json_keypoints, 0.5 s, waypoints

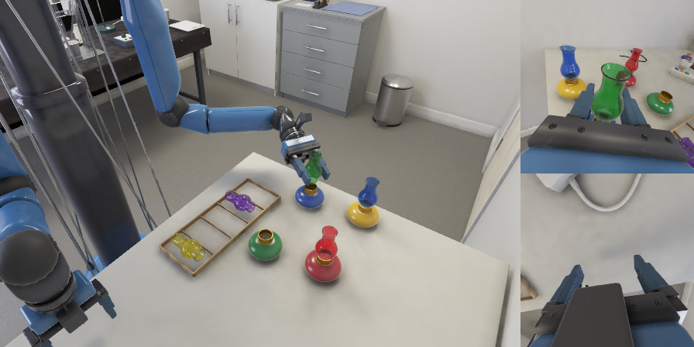R 415 -259 54, 0 0 -100, 0 -100 0, 94. L 529 333 104, 86 -43 -26, -45 -89 0, 46. Base. Camera 839 -258 654, -50 59 -64, 76 65 0
{"right": {"points": [414.7, -259.3, 173.6, 414.9, -202.2, 53.7, 414.6, -316.2, 53.6]}, "left": {"points": [425.6, 385.1, 134.8, 514.2, 303.5, 103.5, 543.9, 362.4, 103.7]}, "base": [0.0, 0.0, 0.000]}

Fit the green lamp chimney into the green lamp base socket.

{"right": {"points": [414.8, -259.3, 173.6, 415.0, -202.2, 53.6, 414.8, -316.2, 53.5]}, "left": {"points": [469.6, 251.2, 138.6, 510.5, 139.0, 107.8, 557.6, 170.6, 107.6]}, "base": [-0.1, 0.1, 0.000]}
